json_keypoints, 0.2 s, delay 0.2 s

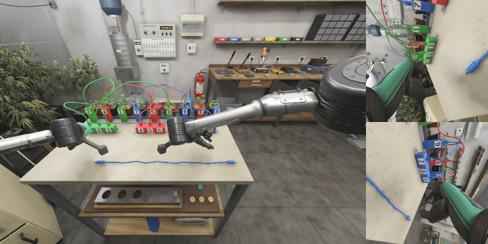R 503 -113 92, 0 -71 -71, 100 0 0, 12, tips 15 28 124, 15 66 126, 6 43 74, -10 40 66, -22 39 59. L 499 434 93, 0 71 -71, -100 0 0, 13, tips 15 -27 125, 15 -66 126, 7 -44 74, -10 -40 66, -21 -39 60. Base. Head 0 28. Camera 147 -1 451, 81 0 -58, 0 -100 0
{"right": {"points": [503.4, -28.2, 176.8, 487.1, -112.8, 91.8, 519.1, -112.9, 91.8], "thumb": [15.1, 27.7, 123.9], "index": [15.0, 66.4, 125.8], "middle": [6.5, 43.0, 73.9], "ring": [-9.6, 40.1, 65.6], "little": [-21.5, 38.9, 59.4]}, "left": {"points": [498.9, 349.2, 178.1, 482.8, 434.0, 93.2, 515.5, 434.0, 93.3], "thumb": [14.7, -27.3, 124.7], "index": [15.0, -66.3, 125.6], "middle": [6.7, -43.7, 73.9], "ring": [-9.6, -40.2, 66.4], "little": [-21.3, -39.0, 59.5]}, "base": [0.0, 0.0, 0.000], "head": [-0.001, 0.492]}

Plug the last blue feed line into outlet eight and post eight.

{"right": {"points": [504.1, -27.2, 176.4, 487.8, -111.9, 91.6, 519.7, -112.0, 91.5], "thumb": [15.3, 27.8, 123.9], "index": [14.6, 66.6, 125.6], "middle": [6.4, 43.1, 74.2], "ring": [-9.6, 40.6, 65.5], "little": [-21.1, 38.8, 59.1]}, "left": {"points": [499.6, 350.1, 177.3, 483.7, 434.9, 92.3, 516.0, 434.9, 92.4], "thumb": [14.6, -27.4, 124.7], "index": [14.6, -66.7, 125.5], "middle": [6.6, -43.6, 73.4], "ring": [-9.6, -40.2, 66.5], "little": [-21.0, -38.9, 59.3]}, "base": [-17.9, -73.3, 0.002]}
